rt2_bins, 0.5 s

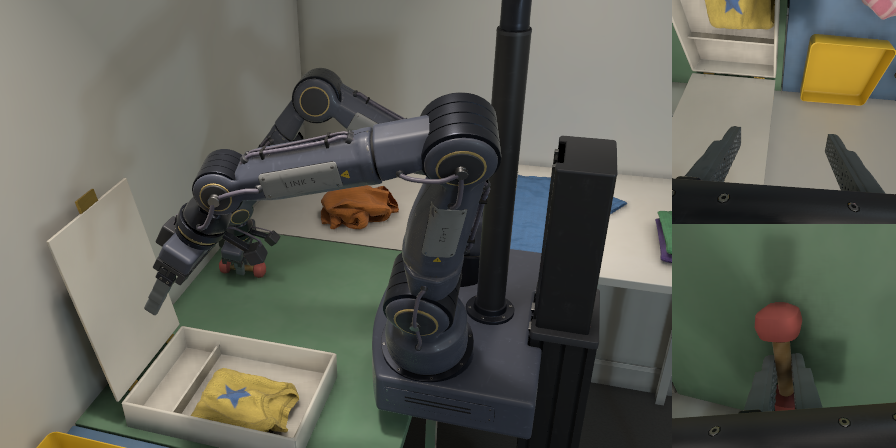R 575 -183 22, 16 -30 -94, -4 95 -31, 14. L 416 361 360, 51 0 -86, 0 100 0, 81. Base. Camera -115 1131 984, 28 -82 -50, -95 -30 -3

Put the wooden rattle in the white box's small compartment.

0 124 138 167 128 128 140 231 128 128 128 128 128 128 68 128 128 128
